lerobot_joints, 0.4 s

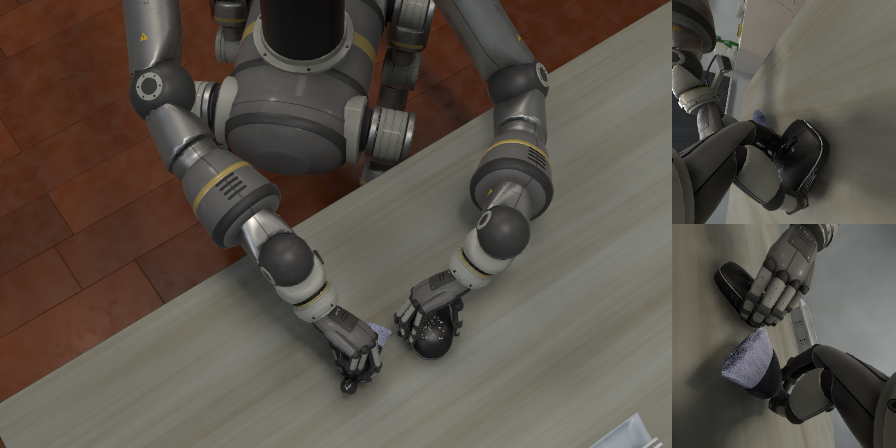R joints 96 -11 -79 42 -114 30 142, 786 228 37, 47 8 -88, 16 97 17, 11, tips 13 26 104, 21 49 105, 6 51 105, -9 35 47, -18 35 43. L joints 47 39 -4 91 -111 73 93, 694 329 19, 47 12 -88, -18 98 4, 58, tips 12 -6 105, 18 -76 105, 3 -76 105, -10 -71 102, -23 -71 93. Torso joints 140. Camera 1360 307 1502, -48 -9 -87, -18 98 0
{"right_j1.pos": 95.6, "right_j2.pos": -10.6, "right_j3.pos": -78.8, "right_j4.pos": 42.0, "right_j5.pos": -113.7, "right_j6.pos": 29.5, "right_j7.pos": 142.0, "right_grip.pos": 14, "right_thumb_x.pos": 12.7, "right_thumb_y.pos": 26.3, "right_thumb_z.pos": 104.0, "right_index_x.pos": 20.6, "right_index_y.pos": 48.8, "right_index_z.pos": 104.9, "right_middle_x.pos": 6.0, "right_middle_y.pos": 51.3, "right_middle_z.pos": 104.7, "right_ring_x.pos": -8.8, "right_ring_y.pos": 35.0, "right_ring_z.pos": 47.1, "right_little_x.pos": -18.4, "right_little_y.pos": 35.3, "right_little_z.pos": 42.9, "left_j1.pos": 47.2, "left_j2.pos": 39.3, "left_j3.pos": -3.9, "left_j4.pos": 90.8, "left_j5.pos": -110.8, "left_j6.pos": 72.6, "left_j7.pos": 93.3, "left_grip.pos": 72, "left_thumb_x.pos": 12.4, "left_thumb_y.pos": -5.5, "left_thumb_z.pos": 104.6, "left_index_x.pos": 17.7, "left_index_y.pos": -75.7, "left_index_z.pos": 105.5, "left_middle_x.pos": 2.8, "left_middle_y.pos": -76.3, "left_middle_z.pos": 105.0, "left_ring_x.pos": -10.5, "left_ring_y.pos": -71.2, "left_ring_z.pos": 102.1, "left_little_x.pos": -22.9, "left_little_y.pos": -71.1, "left_little_z.pos": 92.8, "t1.pos": 139.6}

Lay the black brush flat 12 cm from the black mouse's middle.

{"right_j1.pos": 95.4, "right_j2.pos": -12.3, "right_j3.pos": -82.4, "right_j4.pos": 37.3, "right_j5.pos": -107.7, "right_j6.pos": 26.0, "right_j7.pos": 137.9, "right_grip.pos": 0, "right_thumb_x.pos": 15.3, "right_thumb_y.pos": 47.5, "right_thumb_z.pos": 95.1, "right_index_x.pos": 17.8, "right_index_y.pos": 38.4, "right_index_z.pos": 100.9, "right_middle_x.pos": 4.4, "right_middle_y.pos": 41.2, "right_middle_z.pos": 100.1, "right_ring_x.pos": -9.0, "right_ring_y.pos": 35.1, "right_ring_z.pos": 46.9, "right_little_x.pos": -18.0, "right_little_y.pos": 35.3, "right_little_z.pos": 42.8, "left_j1.pos": 47.3, "left_j2.pos": 39.3, "left_j3.pos": -4.0, "left_j4.pos": 90.6, "left_j5.pos": -110.8, "left_j6.pos": 72.6, "left_j7.pos": 93.2, "left_grip.pos": 54, "left_thumb_x.pos": 13.7, "left_thumb_y.pos": -26.4, "left_thumb_z.pos": 102.6, "left_index_x.pos": 17.7, "left_index_y.pos": -64.1, "left_index_z.pos": 105.5, "left_middle_x.pos": 3.2, "left_middle_y.pos": -66.7, "left_middle_z.pos": 104.2, "left_ring_x.pos": -10.4, "left_ring_y.pos": -70.4, "left_ring_z.pos": 102.1, "left_little_x.pos": -23.2, "left_little_y.pos": -71.6, "left_little_z.pos": 91.9, "t1.pos": 139.3}
